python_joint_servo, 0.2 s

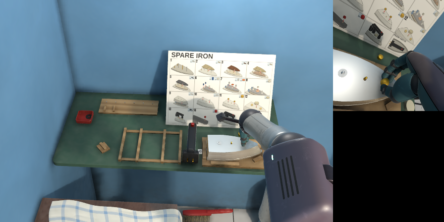R joints 18 3 -18 118 -28 27 45, 390 -274 921, 0 1 -100, 51 -86 -1, 10, tips 15 34 124, 24 59 126, 7 58 126, -10 43 55, -22 42 51. Torso joints 545. Base. Camera -203 623 2014, 56 -48 -67, -66 -75 0
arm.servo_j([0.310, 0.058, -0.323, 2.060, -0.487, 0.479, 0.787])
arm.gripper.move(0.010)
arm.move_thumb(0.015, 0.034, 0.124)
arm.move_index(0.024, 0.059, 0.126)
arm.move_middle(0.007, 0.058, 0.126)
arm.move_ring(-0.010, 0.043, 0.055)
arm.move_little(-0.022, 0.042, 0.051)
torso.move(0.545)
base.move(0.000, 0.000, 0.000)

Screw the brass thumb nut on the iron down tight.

arm.servo_j([0.187, 0.127, -0.331, 1.985, -0.713, 0.762, 1.411])
arm.gripper.move(0.000)
arm.move_thumb(0.018, 0.046, 0.120)
arm.move_index(0.022, 0.051, 0.123)
arm.move_middle(0.006, 0.052, 0.123)
arm.move_ring(-0.011, 0.044, 0.055)
arm.move_little(-0.021, 0.041, 0.051)
